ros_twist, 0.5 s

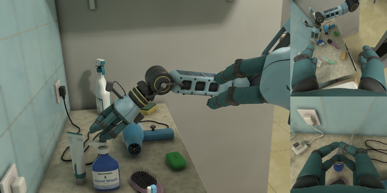R 624 -391 179, 79 -8 -61, -10 -100 1, 0, tips 19 -6 131, 19 7 131, -19 8 130, -19 -5 130. L 428 57 381, -16 -81 -56, -86 39 -32, 112, tips 19 66 131, 19 -66 131, -19 -66 131, -19 66 131. Camera 670 383 524, -22 -93 -31, -97 25 -6

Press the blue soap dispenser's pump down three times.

right_twist: {linear: {x: 0.002, y: -0.002, z: 0.048}, angular: {x: 0.00, y: 0.00, z: 0.00}}
right_gripper: {position: 0.000}
right_thumb: {thumb_x: 0.000, thumb_y: 0.000, thumb_z: 0.000}
right_index: {index_x: 0.000, index_y: 0.000, index_z: 0.000}
right_middle: {middle_x: 0.000, middle_y: 0.000, middle_z: 0.000}
right_ring: {ring_x: 0.000, ring_y: 0.000, ring_z: 0.000}
left_twist: {linear: {x: 0.001, y: -0.003, z: -0.001}, angular: {x: 0.00, y: 0.00, z: 0.00}}
left_gripper: {position: 0.112}
left_thumb: {thumb_x: 0.000, thumb_y: 0.000, thumb_z: 0.000}
left_index: {index_x: 0.000, index_y: 0.000, index_z: 0.000}
left_middle: {middle_x: 0.000, middle_y: 0.000, middle_z: 0.000}
left_ring: {ring_x: 0.000, ring_y: 0.000, ring_z: 0.000}
